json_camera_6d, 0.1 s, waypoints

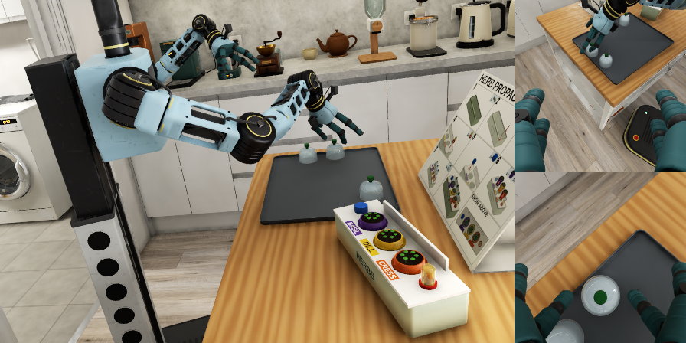R 245 -117 1334, 54 57 62, 62 22 -75, 112, tips 19 -80 124, 19 79 125, -19 39 131, -19 -39 131. L -59 -355 1482, 59 75 -28, -72 34 -61, 112, tips 19 66 131, 19 -66 131, -19 -66 131, -19 66 131. Camera 1385, -15 -91 -39
{"right": {"position": [0.245, -0.117, 1.334], "rotation": [0.566, -0.789, 0.239, 0.625, 0.222, -0.749], "gripper": 0.112, "thumb": [0.019, -0.080, 0.124], "index": [0.019, 0.079, 0.125], "middle": [-0.019, 0.039, 0.131], "ring": [-0.019, -0.039, 0.131]}, "left": {"position": [-0.059, -0.355, 1.482], "rotation": [0.362, -0.563, -0.743, -0.720, 0.338, -0.606], "gripper": 0.112, "thumb": [0.019, 0.066, 0.131], "index": [0.019, -0.066, 0.131], "middle": [-0.019, -0.066, 0.131], "ring": [-0.019, 0.066, 0.131]}}

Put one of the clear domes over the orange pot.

{"right": {"position": [0.247, -0.112, 1.336], "rotation": [0.566, -0.789, 0.239, 0.625, 0.221, -0.749], "gripper": 0.112, "thumb": [0.019, -0.079, 0.124], "index": [0.019, 0.079, 0.125], "middle": [-0.019, 0.039, 0.131], "ring": [-0.019, -0.039, 0.131]}, "left": {"position": [-0.059, -0.355, 1.481], "rotation": [0.362, -0.562, -0.744, -0.719, 0.339, -0.606], "gripper": 0.112, "thumb": [0.019, 0.066, 0.131], "index": [0.019, -0.066, 0.131], "middle": [-0.019, -0.066, 0.131], "ring": [-0.019, 0.066, 0.131]}}
